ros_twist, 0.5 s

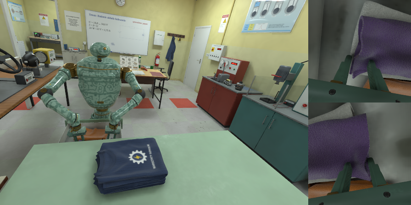R 542 -116 684, 9 15 -98, 0 -99 -15, 33. L 538 105 683, 9 -14 -99, 1 -99 14, 33. Base. Camera 1453 128 1459, -87 28 -41, 25 96 13

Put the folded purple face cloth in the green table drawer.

right_twist: {linear: {x: -0.001, y: -0.006, z: 0.002}, angular: {x: -0.02, y: 0.00, z: 0.00}}
right_gripper: {position: 0.033}
left_twist: {linear: {x: -0.002, y: 0.007, z: 0.001}, angular: {x: 0.02, y: 0.00, z: 0.00}}
left_gripper: {position: 0.033}
cmd_vel: {linear: {x: 0.000, y: 0.000}, angular: {z: 0.000}}
